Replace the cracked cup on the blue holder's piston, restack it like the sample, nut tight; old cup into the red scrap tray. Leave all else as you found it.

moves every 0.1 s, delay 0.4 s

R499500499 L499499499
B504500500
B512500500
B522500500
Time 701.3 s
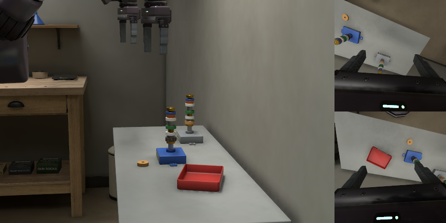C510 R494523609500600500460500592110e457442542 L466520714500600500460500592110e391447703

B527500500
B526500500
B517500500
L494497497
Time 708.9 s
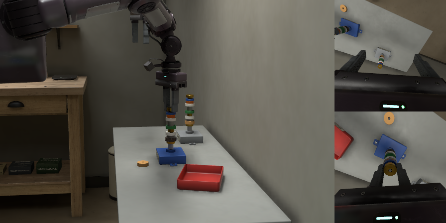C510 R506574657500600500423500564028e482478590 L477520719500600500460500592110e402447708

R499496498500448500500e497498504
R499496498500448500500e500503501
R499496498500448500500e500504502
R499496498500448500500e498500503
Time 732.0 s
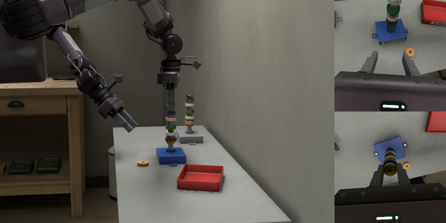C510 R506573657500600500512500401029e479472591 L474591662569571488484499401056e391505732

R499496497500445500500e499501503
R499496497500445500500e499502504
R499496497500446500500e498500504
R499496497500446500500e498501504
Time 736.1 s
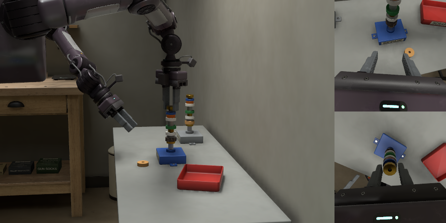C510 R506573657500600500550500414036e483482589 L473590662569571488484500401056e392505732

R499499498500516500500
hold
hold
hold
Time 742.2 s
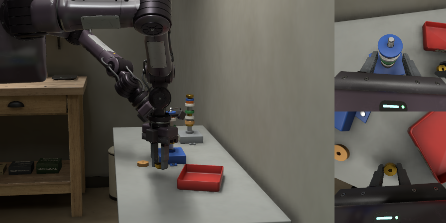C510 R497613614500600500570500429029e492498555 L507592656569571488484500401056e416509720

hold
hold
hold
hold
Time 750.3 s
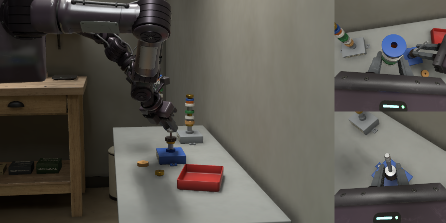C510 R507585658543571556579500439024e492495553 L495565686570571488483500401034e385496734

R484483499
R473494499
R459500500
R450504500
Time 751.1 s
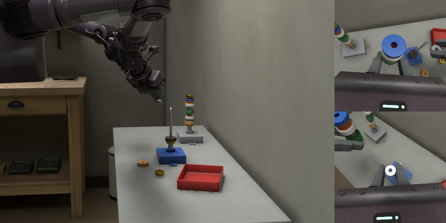C510 R492565658543571556579500439024e492487556 L495565686570571488483500401034e385495734

R492550498e499523512
R498554498e499521513
R500554499e496518518
R499553499e495521519
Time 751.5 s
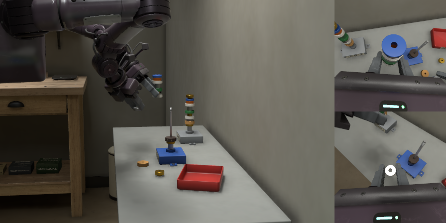C510 R477576659543571555579499439024e491494567 L495564687570571488483500401034e385494734

R499544499501499500500e496524509
R500534498e496526500
R500521498e497521496
R500512498500500500518e498514496
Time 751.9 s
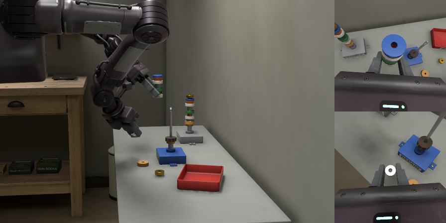C510 R476600659544571555579499439024e490504574 L495565686570571488483500401034e385495734

R499505499
hold
hold
hold
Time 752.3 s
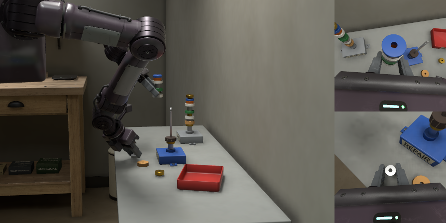C510 R476614659543571556579500439024e488513573 L495565686570571488483500401034e385495734

hold
hold
hold
R500493499
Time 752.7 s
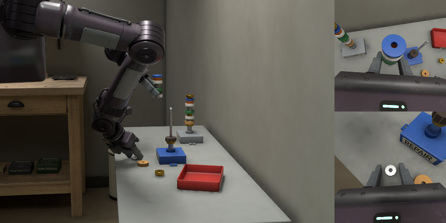C510 R476615659543571556579500439042e488514573 L495565686570571488483500401034e385495734

R501486498
R504479496
R510474493501500500507
R521476486e506485472
R531480481500500500515e505489461
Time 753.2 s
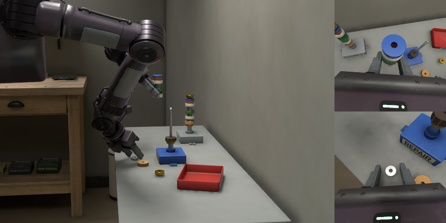C510 R476612659543571556579500439042e489512572 L495565686570571488483500401034e385495734

R537483479e502495454
R537485482e500493463
R532489492
R528492505
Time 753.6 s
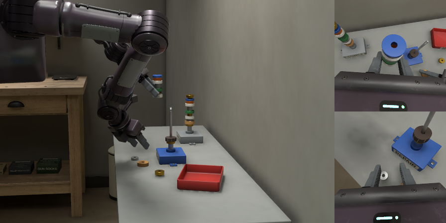C510 R485602654543571556579500439042e491506560 L495565686570571488483500401034e385495734

R523497515
R519500519
R514501516
R509500512
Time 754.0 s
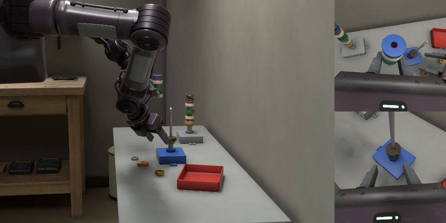C510 R500597650543571556579500439057e492503550 L495565686570571489483500401034e385495734

R504499506 L499498498
hold
hold
hold
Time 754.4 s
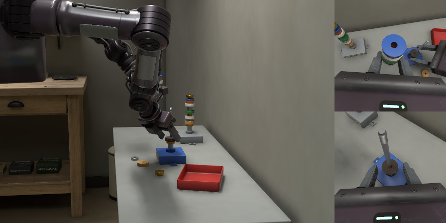C510 R506598658543571556579500439057e492504555 L495565686570571488483500401034e385495734

hold
hold
R500499499500500500475
hold
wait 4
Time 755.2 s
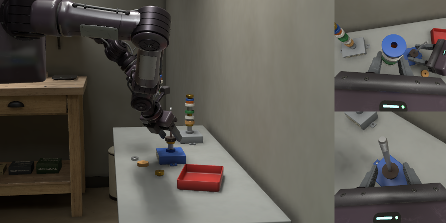C510 R507598658543571556579500439057e492505556 L495565686570571488483500401034e385495734

hold
hold
hold
R499499499500500500496
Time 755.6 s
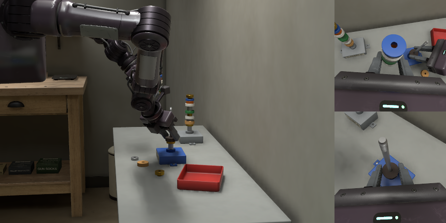C510 R507597658543571556579500439035e492504556 L495565686570571488483500401034e385495734

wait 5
R499492498
R499484498
R500471499
R500461499
R499455499e500477493
R499455499e500476495
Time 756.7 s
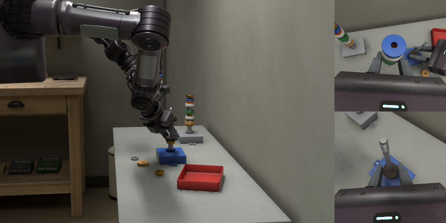C510 R507595658543571556579500439034e492503555 L495565686570571488483500401034e385495734

R499458498e499479495
R500463497
R503474491500501500500
R507486482500503500500
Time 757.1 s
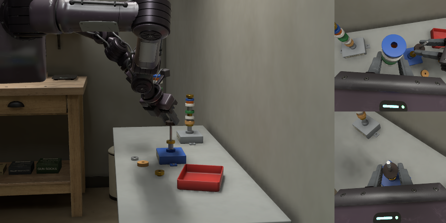C510 R507578658543571556580500439034e492493551 L495564686570571488483500401034e385495734

R512498469500505500500
R517505459500507500500
R519512453501509500500e492504466
R519519452501510500500e491507468
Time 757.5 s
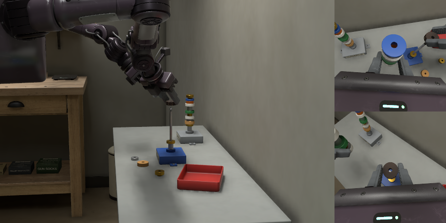C510 R508565656544571555579500438034e491488546 L495565687570571488483500401034e385495734

R519525455500511500500
R517530457500511499500
R517531458500511499500
R516532458500511500500
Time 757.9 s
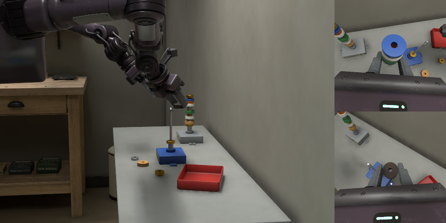C510 R516568638550571550571501429034e487490530 L495564686570571488483500401034e385495734

R516532459500511500500
R516531460500511500500e491517487
R514529465500509500500
R510527472500507500500
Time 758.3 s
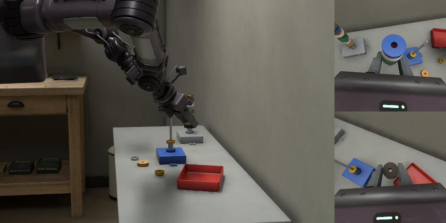C510 R524582620558571541558500419034e483496520 L495565686570571488483500401034e385495734

R506522484500504499500
R502516494
R499508499e501507503
Re500504501
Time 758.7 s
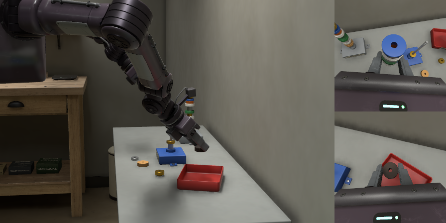C510 R531595603563571532545500411034e479502515 L495564686570571489483500401034e385495734

hold
hold
hold
hold
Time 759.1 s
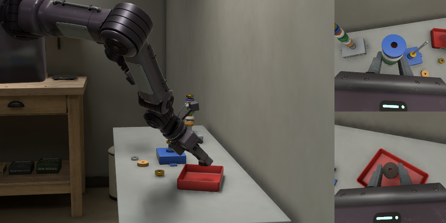C510 R532602601564571531543500410034e479505516 L495565686570571488483500401034e385495734

hold
R499498501
hold
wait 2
R499507500
